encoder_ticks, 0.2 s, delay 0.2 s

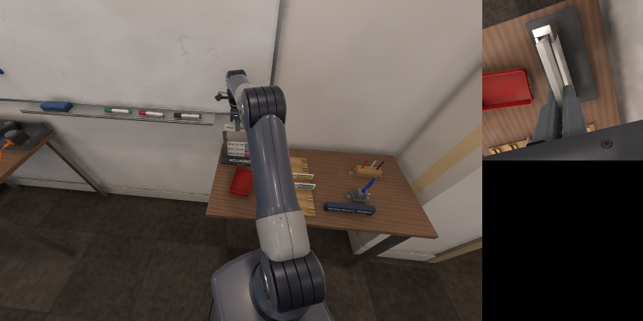R joints 8 59 41 -1 80 -73, 676 -88 205, -1 -1 -100, 90 -43 0, 5. Torso joints 489. Base. Camera 16 127 772, 62 -22 -75, -33 -94 0
2138,2718,2519,2042,2958,1222,5,489,0,0,2048

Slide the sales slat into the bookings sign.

2139,2749,2555,2043,2888,1222,0,489,0,0,2048
